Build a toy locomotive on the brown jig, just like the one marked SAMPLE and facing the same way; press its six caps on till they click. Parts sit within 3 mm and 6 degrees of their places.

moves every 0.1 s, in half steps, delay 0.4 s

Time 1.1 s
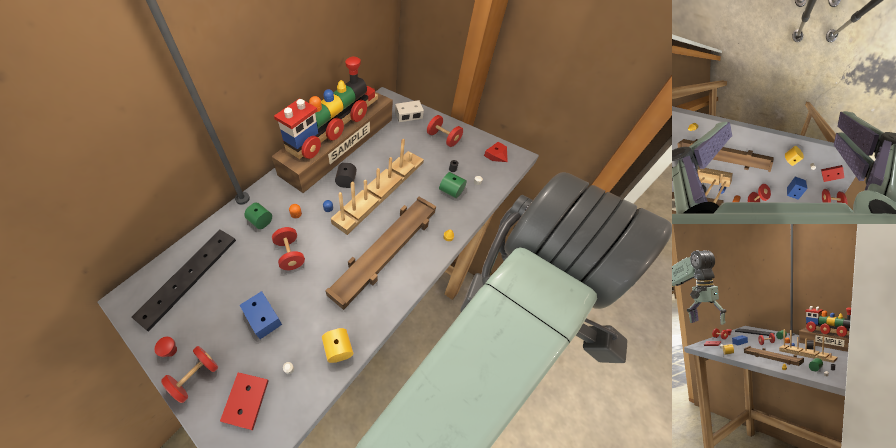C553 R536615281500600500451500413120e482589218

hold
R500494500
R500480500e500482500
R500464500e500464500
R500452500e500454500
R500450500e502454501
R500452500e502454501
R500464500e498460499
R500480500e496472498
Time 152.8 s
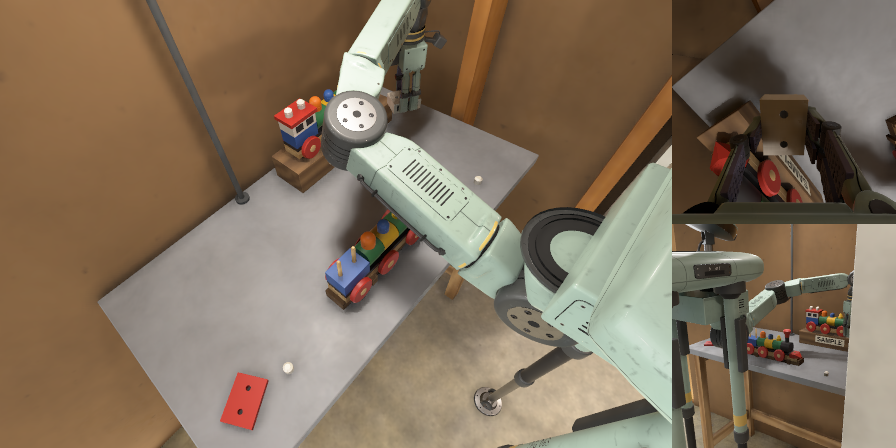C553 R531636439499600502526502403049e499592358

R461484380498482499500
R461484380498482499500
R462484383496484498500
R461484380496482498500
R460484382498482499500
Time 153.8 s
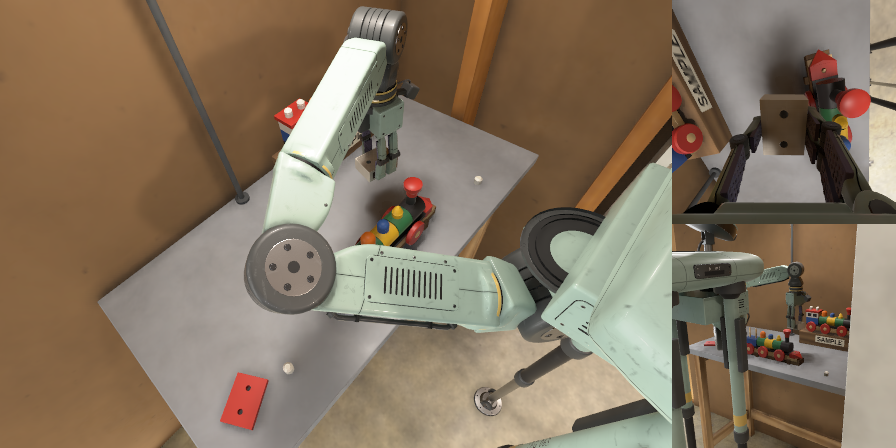C553 R509627376500600501554501416049e479589297

R464496388498484499500e566500383
R467504399498486499500e567502399
R474510421498488499500e563496422
R484508447498492499500e544496451
R491506473
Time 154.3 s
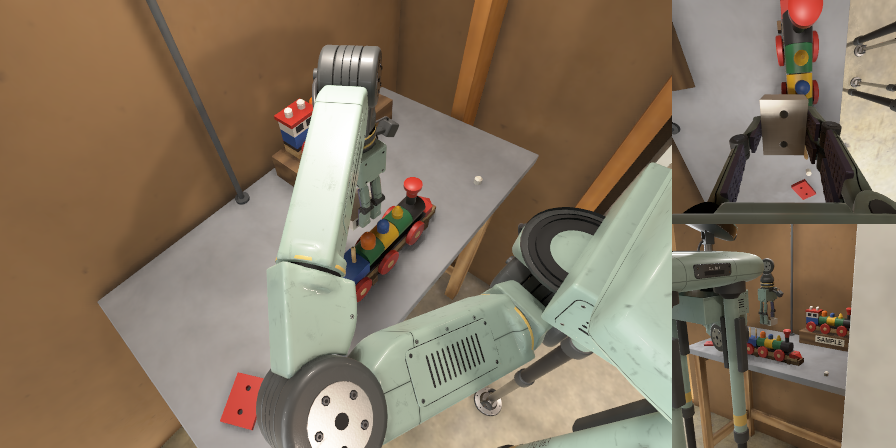C553 R498623343500600501568501426049e492589256

hold
R499500497
hold
hold
hold
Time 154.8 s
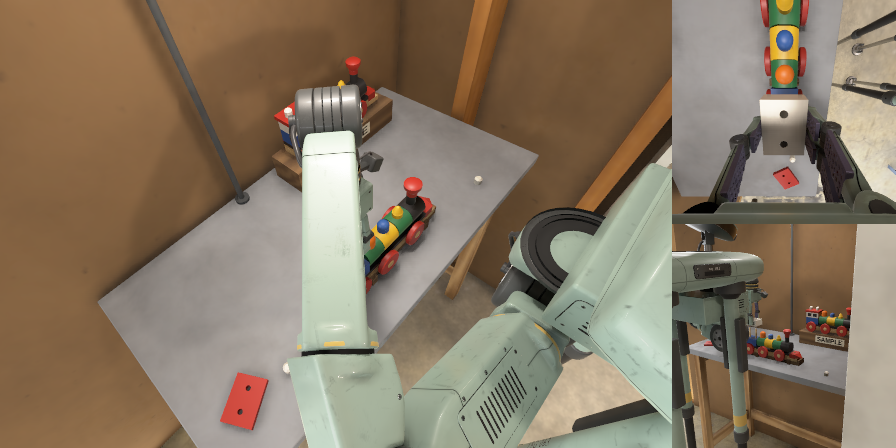C553 R493625330500600500572500431049e502589244

hold
R500510500500498500500
R498520499
R498522499
R500520500
R501524498
R501532498
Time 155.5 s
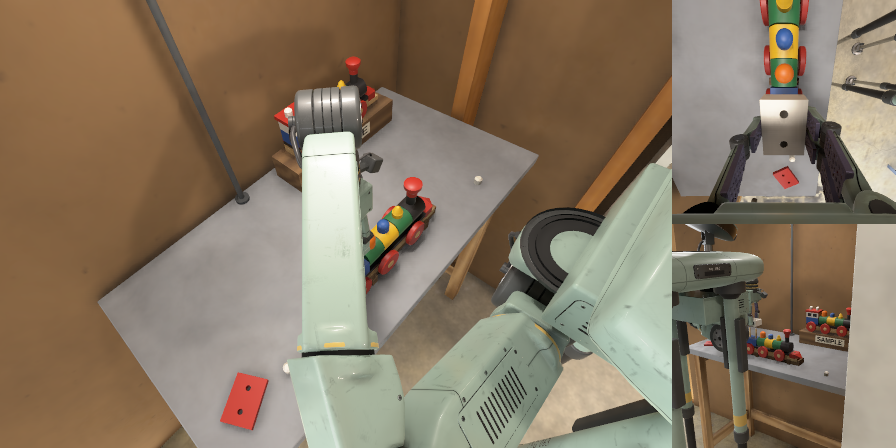C553 R493626330500600500572500431049e502590243

R500542500
R499546502
R500540500
R500526500
R500512500
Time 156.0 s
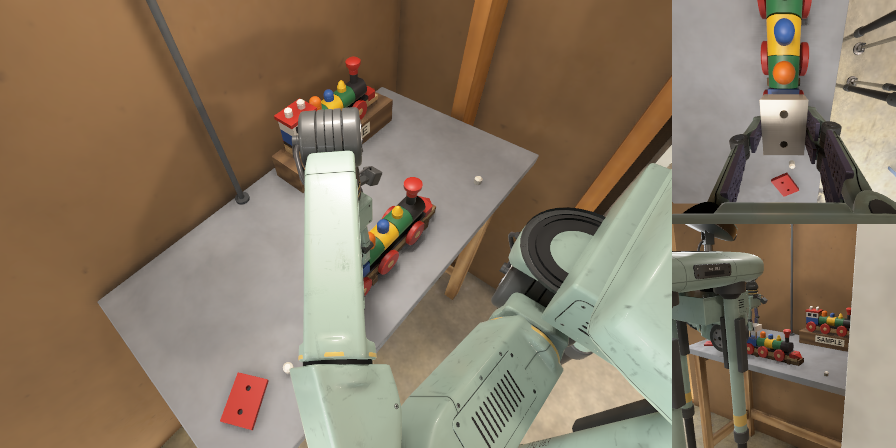C553 R493633329500600500573500431049e501593242

R500504500
hold
hold
R500502500500500500511
hold
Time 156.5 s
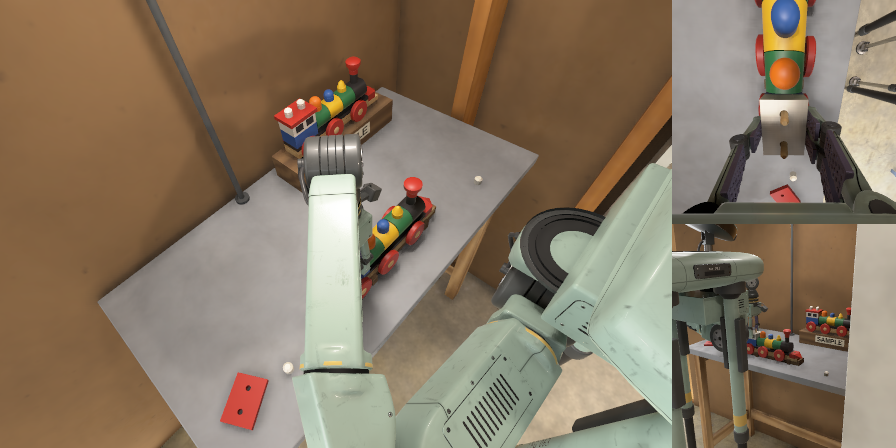C553 R493641330500600500573500431049e500597241

hold
hold
hold
hold
R500492500
R500482500
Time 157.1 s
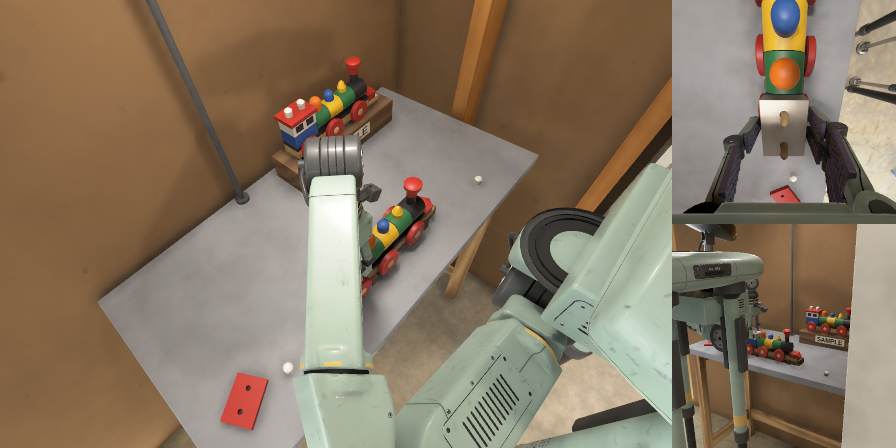C553 R493642330500600500573500431060e501598241

R497466496500500500520
R493452492500498500500
R479452479500494500500e519478489
R465468458500488500500e542472474
R446488438500482500500e555480460
R433504423500478500500e552500459
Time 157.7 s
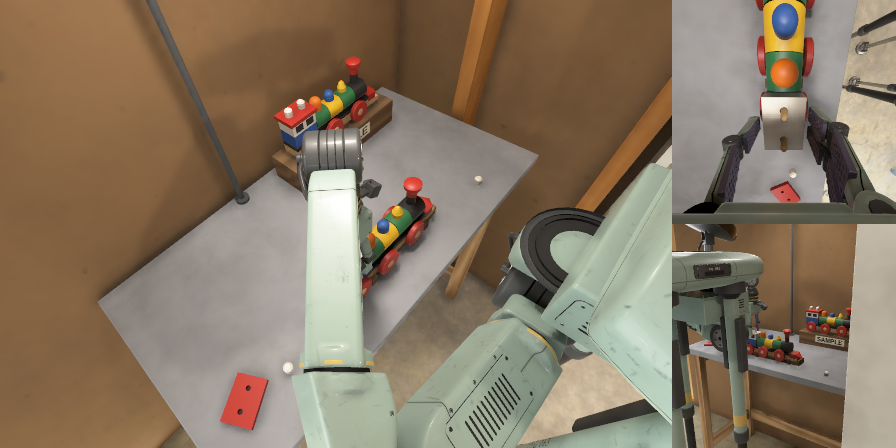C553 R493638329500600500573500431062e501596241

R425522416500476500500e542520460
R425542416500476500500e546506465
R427554417499476502500e544504470
R432554420498476504500e531512477
R430556421499476502500e516530481
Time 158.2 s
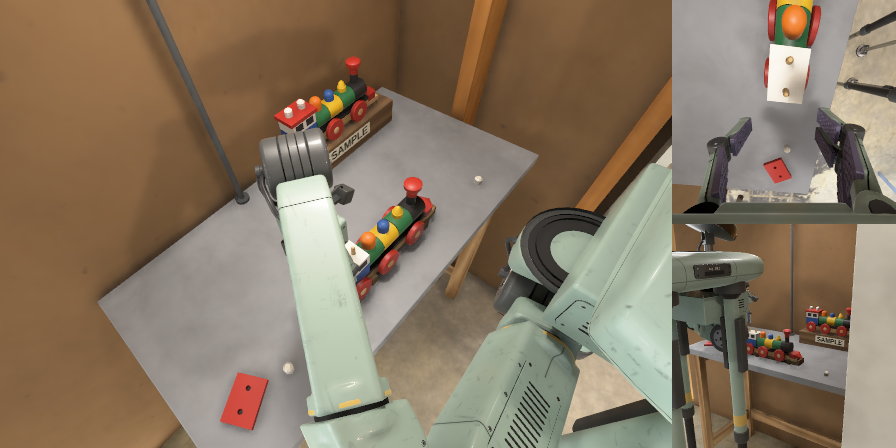C553 R480631315500600501582500443080e513593232

R428556420499476502500
R432554424499478502500
R439550430497480501500
R447542440497484501500
R462528459499488502500
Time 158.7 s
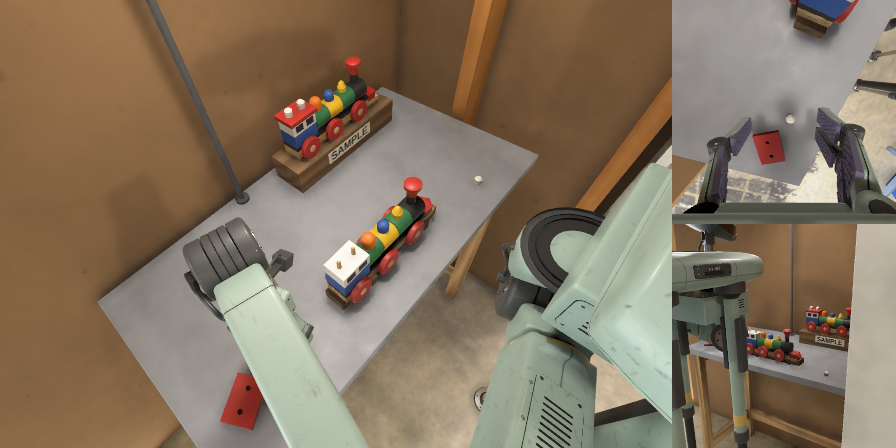C553 R462644295500600501592500460080e520597227

R478518476
R492508489
R496502498499498502500
hold
hold
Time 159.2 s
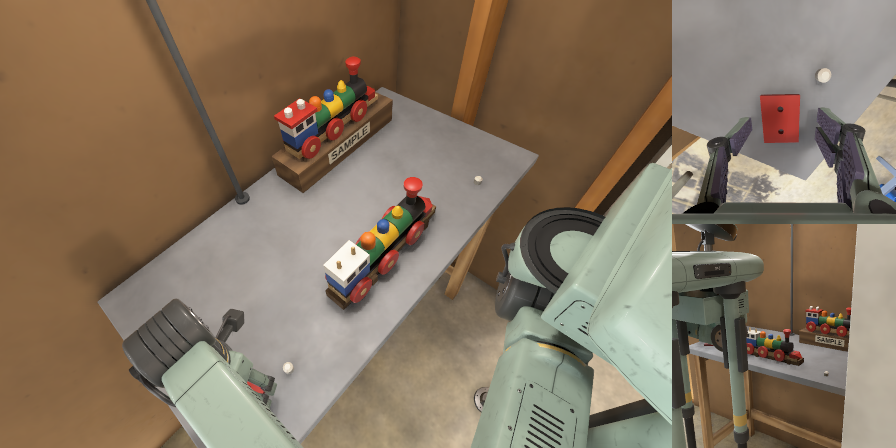C553 R447655279501600501597500476080e519603225

hold
R500512500
R500524500
R500532500
R500532500500500500466
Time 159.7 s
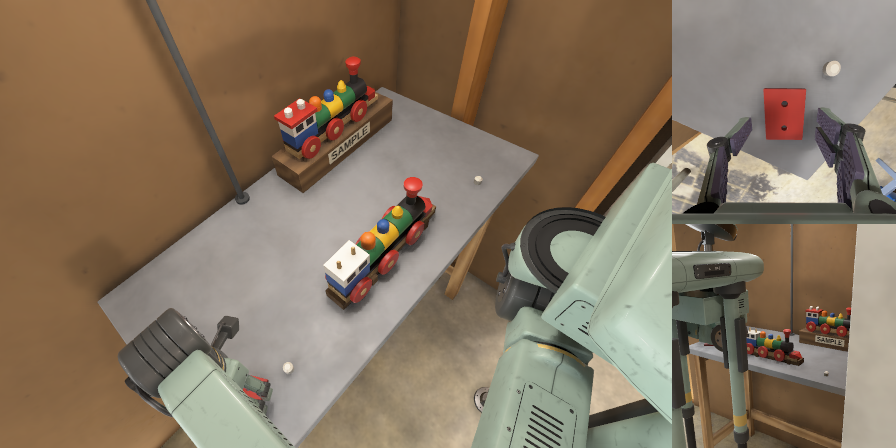C553 R446656278500600500597500477081e519604225

R500522500
R500510500
hold
hold
hold
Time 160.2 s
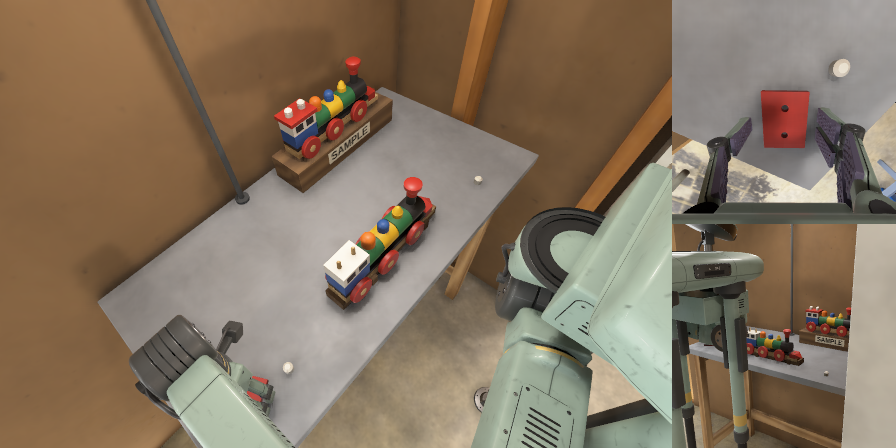C553 R446662278500600500597500477080e519607224

hold
hold
hold
hold
R500484500
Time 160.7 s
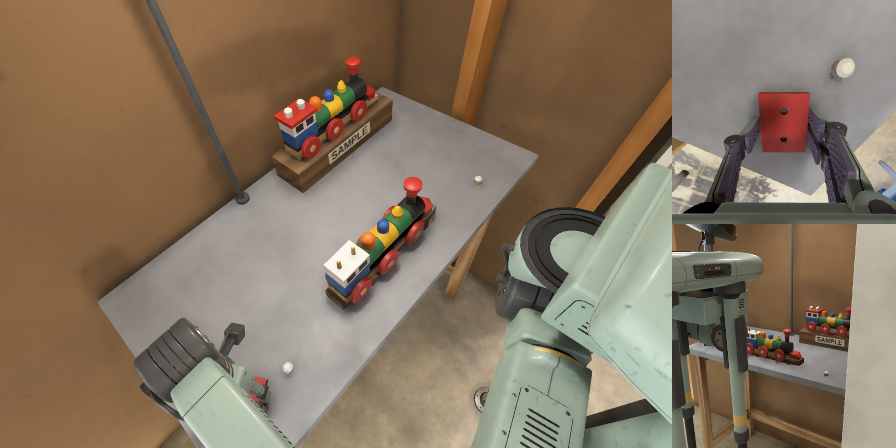C553 R446664278500600500597500477057e519607224

R503468504
R514446516500504500500
R529434532500510500500
R549430555500516500500
R566434575500522500500
R572438585499524497500
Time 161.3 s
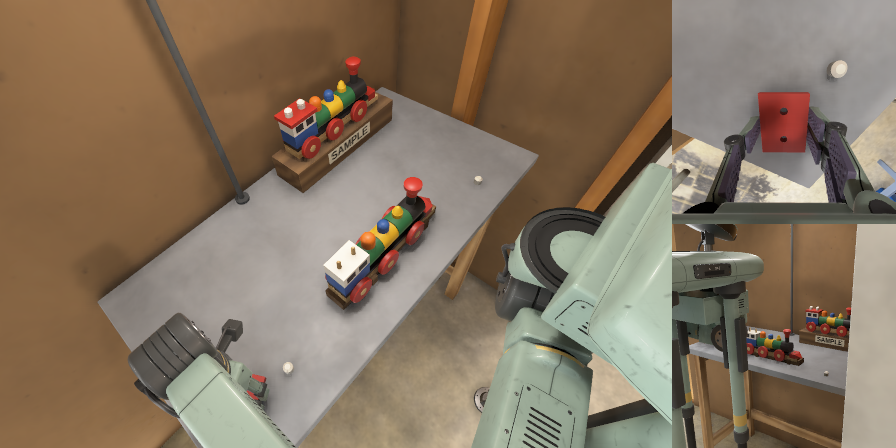C553 R447659278500600500597500477057e519606224

R576438586501526498500
R577436587501526498500
R577436587501526498500
R574440585502524496500
R572446585502524496500
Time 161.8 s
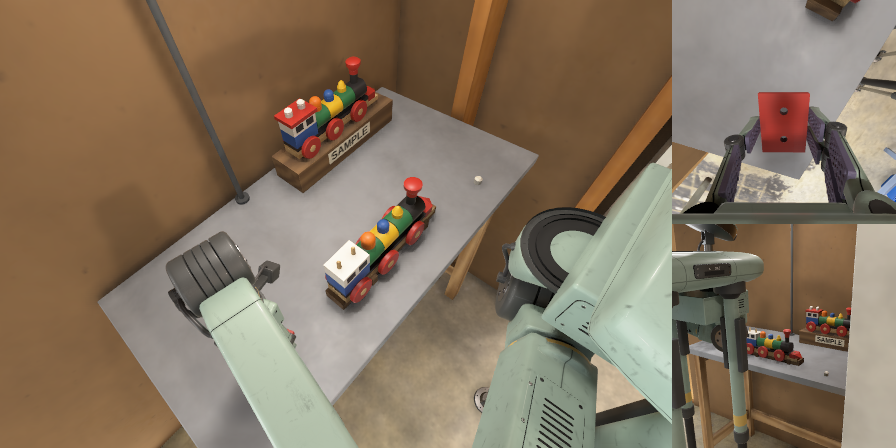C553 R462641295499600500592501461057e520596226

R571466582501524498500e472464540
R567490577501524498500e459486538
R555504565501520498500e447514534
R541510547501514498500e455518527
R523508527
